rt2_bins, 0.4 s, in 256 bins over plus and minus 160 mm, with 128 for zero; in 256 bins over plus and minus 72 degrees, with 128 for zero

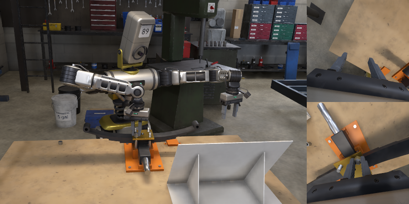R 395 -107 139, 0 0 -100, -54 -84 0, 18. L 460 379 181, 0 0 -100, 5 -100 0, 64. Base. Camera 1520 -584 720, -85 42 -33, 43 90 3

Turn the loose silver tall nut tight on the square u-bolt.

0 128 128 128 128 129 42 255 128 128 128 128 128 128 107 128 128 128
